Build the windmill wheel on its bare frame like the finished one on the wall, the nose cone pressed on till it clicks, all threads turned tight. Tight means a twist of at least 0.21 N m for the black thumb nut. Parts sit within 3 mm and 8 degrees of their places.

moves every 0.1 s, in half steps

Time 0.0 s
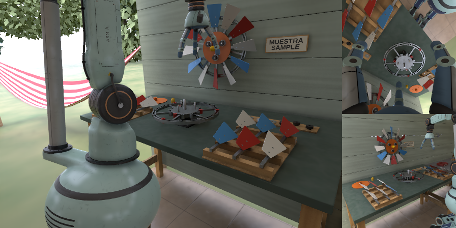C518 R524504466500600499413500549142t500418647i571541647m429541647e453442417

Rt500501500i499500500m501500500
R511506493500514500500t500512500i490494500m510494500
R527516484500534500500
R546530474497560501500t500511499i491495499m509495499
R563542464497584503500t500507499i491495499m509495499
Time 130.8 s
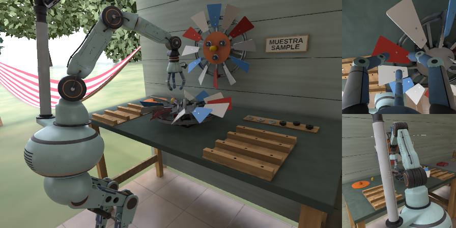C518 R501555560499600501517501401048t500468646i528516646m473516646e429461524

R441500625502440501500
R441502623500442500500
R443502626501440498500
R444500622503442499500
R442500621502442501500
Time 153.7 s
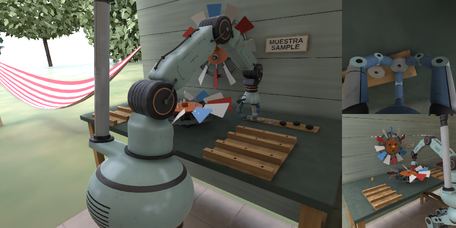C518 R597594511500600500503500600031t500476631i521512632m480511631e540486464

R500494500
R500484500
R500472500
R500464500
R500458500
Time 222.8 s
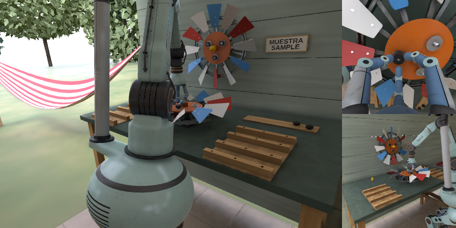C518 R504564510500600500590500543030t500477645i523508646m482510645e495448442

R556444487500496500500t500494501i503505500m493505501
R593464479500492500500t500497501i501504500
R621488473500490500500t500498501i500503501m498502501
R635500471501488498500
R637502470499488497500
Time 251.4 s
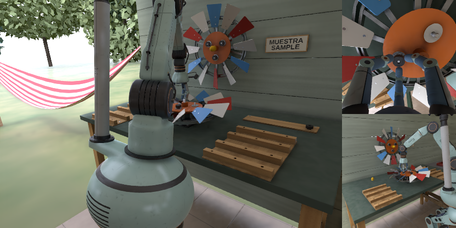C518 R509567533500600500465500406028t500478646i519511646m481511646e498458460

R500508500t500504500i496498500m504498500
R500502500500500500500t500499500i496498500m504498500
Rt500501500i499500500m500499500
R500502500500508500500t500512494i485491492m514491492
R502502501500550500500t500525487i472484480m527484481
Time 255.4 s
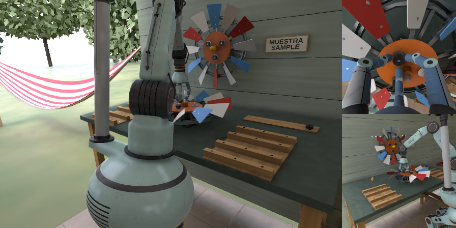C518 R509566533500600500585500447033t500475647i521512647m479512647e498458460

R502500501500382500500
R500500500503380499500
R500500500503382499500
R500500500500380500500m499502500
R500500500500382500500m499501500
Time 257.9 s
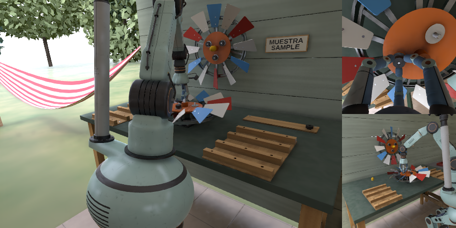C518 R509568533500600500463500407025t500480647i518510647m481511647e498458461

Rt500512494i485491492m515491492
Rt500524486i472484480m529483480
Rt500528484i468482475m533481475
R498502499498508499500
R498500499498548499500i469483478
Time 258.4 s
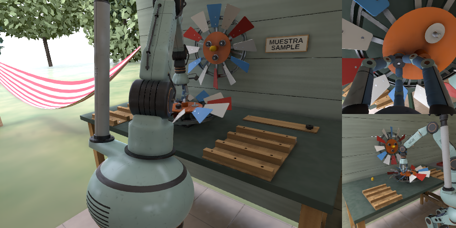C518 R509568533500600500456500410021t500482646i516508645m483511646e498458461

R498500499500590500500t500527483i468483475m533480474
R498500499500610500500t500530481i464482471m536478470
R498500499499614502500i464483471m535477470
R500500500499614502500
R500500500499616502500i463484471
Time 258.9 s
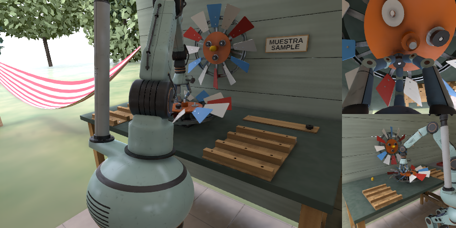C518 R509568533500600500400500491021t500483645i517508645m484511646e498458461

R500500500500614500500
R499500502500612500500
R499500502499614502500
R501500503499614502500
R501500503500616500500t500529482i463484471m534475470
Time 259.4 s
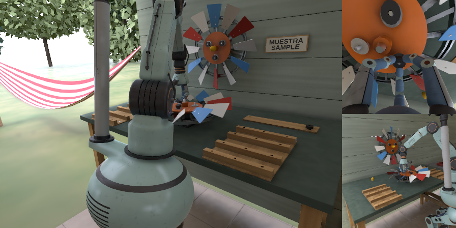C518 R509568533500600500445500583021t500483645i516508645m484511646e498458461

R501500503500610500500
R501500503499590502500
R504500501499572502500
R504500501500560500500
R504500501500554500500
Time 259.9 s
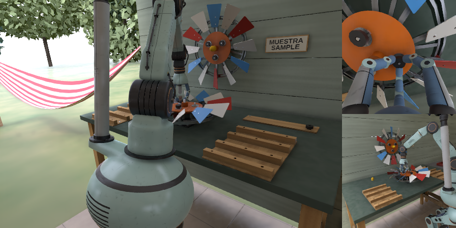C518 R508568533500600500515500599021t500483645i516508645m483511646e498458461

R504502501500548500500i462485471
R504502501500544500500
R504500500500540500500
R504502500502536501500
R504502500502532501500
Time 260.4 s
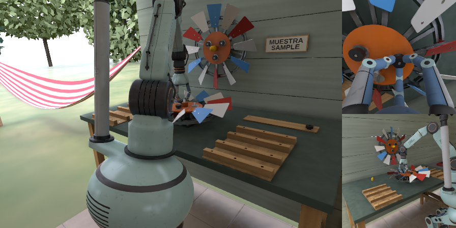C518 R508568533500600500551500586021t500483645i516508645m483511646e498458461

R504500500500530500500
R504502500500526500500
R504502500500524500500i461486471m533474470
R504500500500524500500
R504502500500524500500
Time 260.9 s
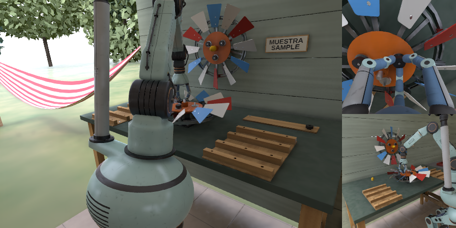C518 R508568533500600500570500572021t500483645i517508645m484511646e498458461

R504502500500522500500i461487470
R504500500500520500500
R504500500500518500500
R504502500500520500500
R504502500500520500500i460488470m533473469
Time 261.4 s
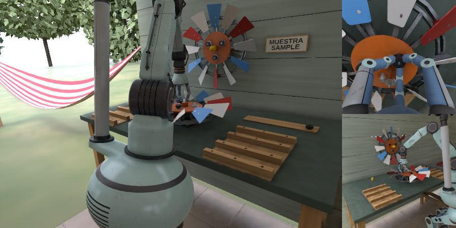C518 R508568533500600500582500558021t500483645i517507645m484511645e498458461

R504500500500520500500
R504500500500518500500
R504502500500516500500
R504502500500514500500i459490470m532471469
R504500500500514500500
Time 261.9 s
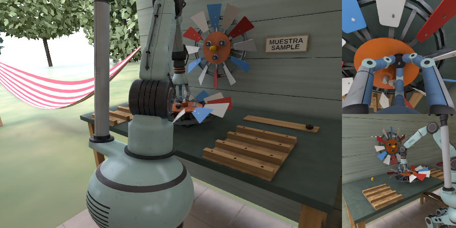C518 R508568533500600500589500546021t500483645i517507645m484511645e498458461

R504500500500510500500
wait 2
Rt500515492i476493487m519485487
Rt500499500i499500500m501500500
R504498500t500498500i502501500m498501500
Rt500497500i502503500m496502500
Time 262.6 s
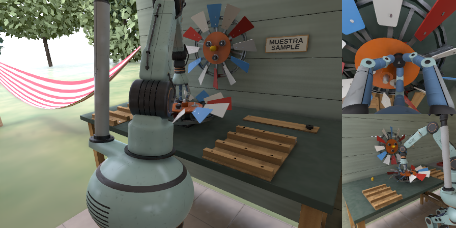C518 R509568533500600500590500543025t500480646i520507646m484513646e498458461

Ri501503500
R503498499t500499499
R501480498m499500500
R503458497t500494500i504504500m496502501
R523446489t500493501i505504500m495501501
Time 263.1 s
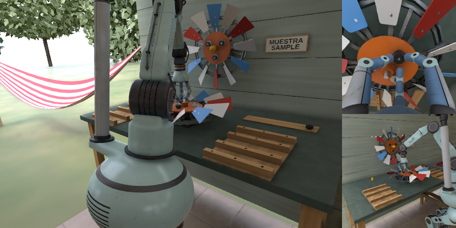C518 R509563533500600500590500543031t500477645i521510646m480514646e498457459

R551446476500498500500i504504500m495501501
R587466460500496500500m496500500
R612488446500494500500i501502500
R625498440498494499500t500499500
R625500440498494499500
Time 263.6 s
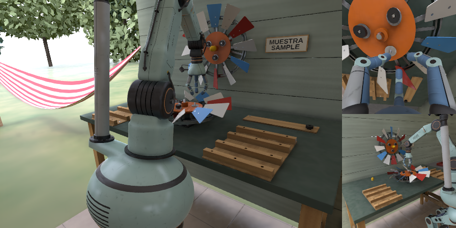C518 R533556521499600501589500546043t500471646i526514646m475515646e504453450

R622502441499494497500
R627502440499494497500
R624500442499494497500
R624500442501494498500
R622500443501494498500
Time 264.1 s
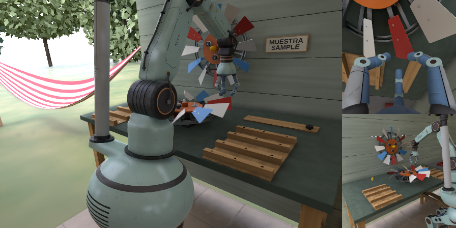C518 R566556505499600501586500551043t500470646i526515646m474515646e514455447

R625502440499494497500
R624502442499496497500
R625500440498496499500
R622500441498494499500
R624502442499494497500
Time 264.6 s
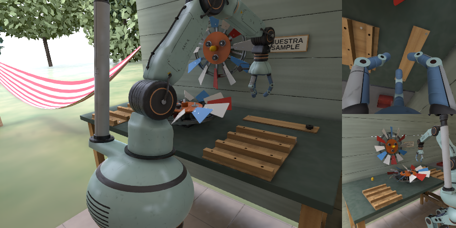C518 R597555490499600500583501555043t500470646i526515646m474515646e531464446

R622502441499494497500
R622502441501494498500
R620506442501494498500
R617514443499494497500
R601538452
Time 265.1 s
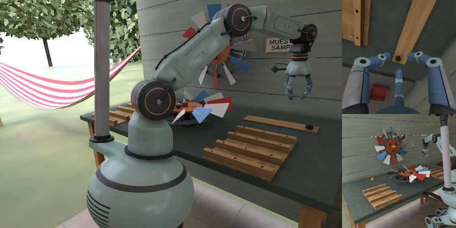C518 R630556474499600500580501560043t500470646i526515646m474515646e553484443

R582564462501498498500
R556582476501498498500
R531588486
R512574496
R502554501
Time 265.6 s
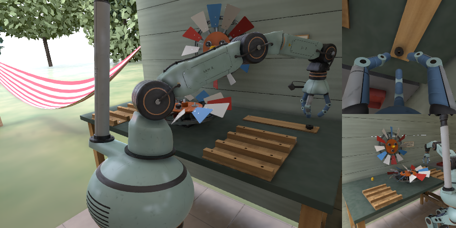C518 R647577466500600500579500561043t500470646i526515646m474515646e564504441

R499530502
hold
R500500500
R500500500
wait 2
R498518499
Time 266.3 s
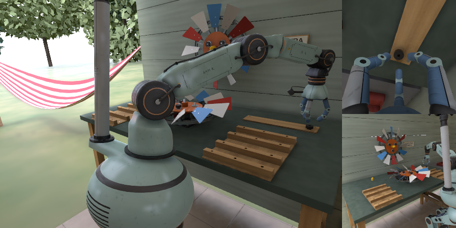C518 R647581466500600500579500561043t500470646i526515646m474515646e564505441

R498534499
R498538499
R500532500t500505500i496498500m504498500
R500520500
hold
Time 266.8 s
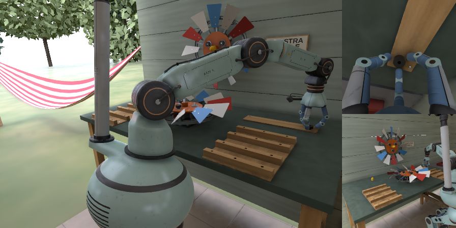C518 R646589466500600500579500561038t500474646i524514646m477514646e565507441

R500502500t500505500i496498500m504498500
R500500500i496498500m504498500
Rt500504500i496498500m504498500
Rt500505500i496498500m504498500
Ri496498500m504498500
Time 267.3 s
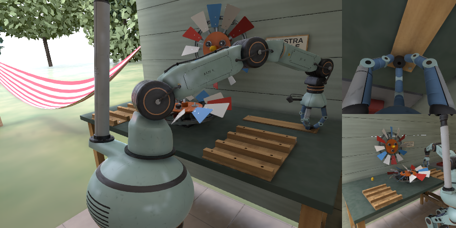C518 R646589466500600500579500561027t500479647i519511647m481511646e565507441

Rt500501500i499499500m501499500
Rt500511494i484490491m515490491
Rt500523486i471483479m529483479
Rt500530480i463479469m537479469
Ri465480471m536480470
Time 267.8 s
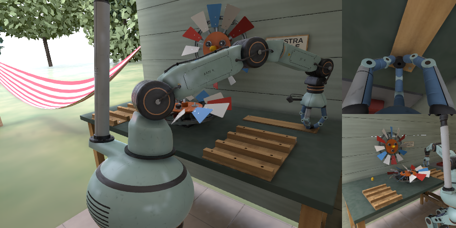C518 R646589466500600500579500561021t500483645i516509645m483511646e565507441

Rt500528482i465481472
R500496500t500527483m535478470
R500478500
R500458500
R500450500i465484473m535478471
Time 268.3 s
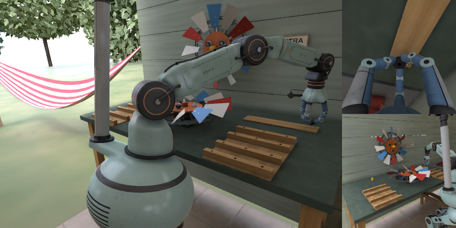C518 R646583466500600500579500561020t500484644i517502644m484513646e565505441

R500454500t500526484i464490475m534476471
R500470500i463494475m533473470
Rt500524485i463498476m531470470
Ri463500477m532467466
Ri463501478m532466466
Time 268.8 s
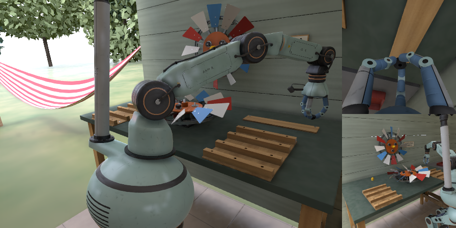C518 R646578466500600500579500561019t500485644i516500643m484516646e564504441

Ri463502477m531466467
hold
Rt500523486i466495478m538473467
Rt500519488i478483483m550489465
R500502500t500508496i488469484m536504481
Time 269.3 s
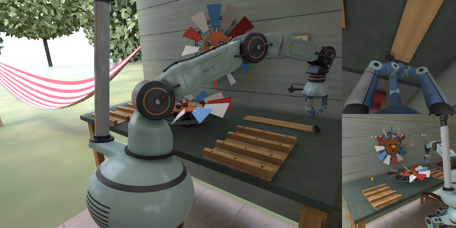C518 R646578466500600500579500561010t500506631i485510629m496486632e564504441

R500518500t500501503i501482498m519506495
R500536500t500504500i498481495m523503489
R500534500t500489514i523495517m498518511
R500516500i521495515m501517508
Rt500490510i519494513m503515507
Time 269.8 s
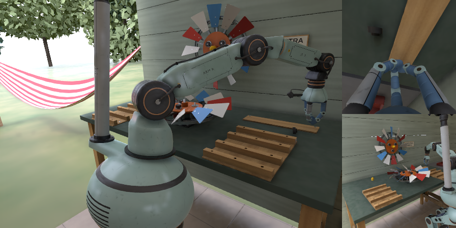C518 R646584466500600500579500561001t500500644i492508640m488494646e565505441

Rt500496503i514494506m507510500
Rt500498501i513495505m507508499
Rt500497501i513496505m506508499
Rt500499500i509494503m510506497
Rm510505498
R494492498500508500500t500497501i507500503m506502498
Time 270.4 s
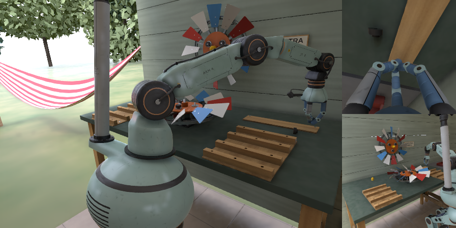C518 R646584466500600500579500561000t500499644i493508641m488495646e565505441

R482474496500526500500t500487503i515504505m498506500
R470462493500546500500t500479502i525511506m488513501
R459472491500564500500t500470502i529513505m482516501
R455490490499574502500i523506502m487516501
R451500488499578502500
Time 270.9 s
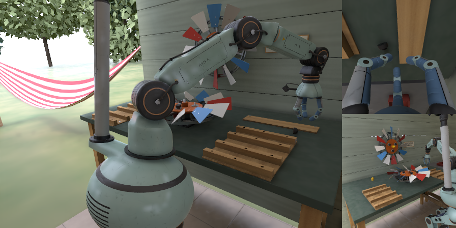C518 R639578464501600500597499526033t500475647i517518646m477507647e558490440

R451502488500578500500
R450502490500578500500i503499500
R455506490501570503500
R469518493501552503500
R482524496500532500500t500501500i500499500
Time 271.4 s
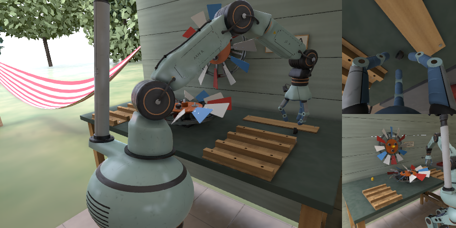C518 R626580461500600500590500456048t500468646i527517647m473515647e551480440

R492516499
hold
hold
hold
hold
R500516500
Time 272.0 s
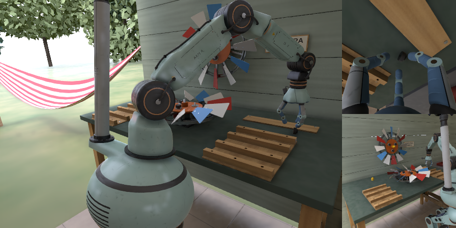C518 R625582461500600500587500451047t500469646i527516647m473515647e550479440

R498530499
R498530499
R500522500500500500500
R500520500
R500520500t500505500i496497500m506497499
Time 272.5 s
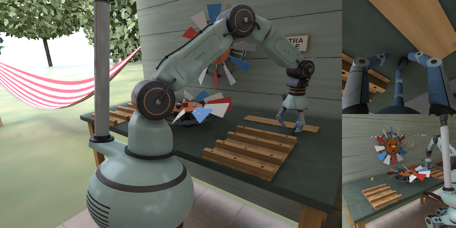C518 R625589461500600500587500451047t500469646i527516647m473515647e553483440

R500514500
R500506500i495497500
Rt500505500i495497500m504498500
Rt500502500i496498499m503498499
Rt500512495i485492493m515491493
